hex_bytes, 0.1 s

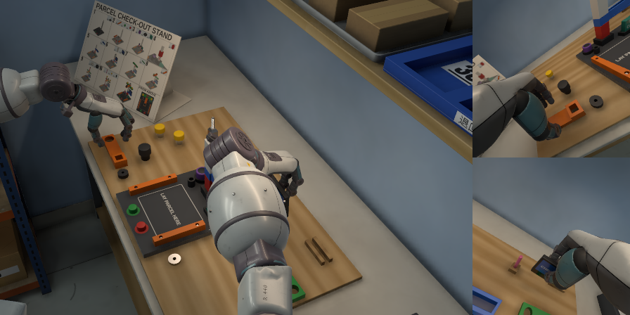R 130 889 911, 14 99 9, 88 -16 45, 6, tips 22 44 153, 31 71 154, 6 70 154. L -344 983 1228, 3 100 2, -90 4 -44, 53, tips 21 -22 153, 30 -94 155, 6 -95 155. Base. Camera 1057, 2 65 76, 100 -3 0

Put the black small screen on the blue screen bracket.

8E375977F79A8037E0FFF8008008008008008008008008008008008008008008008E4800800800800800800800800800800800800
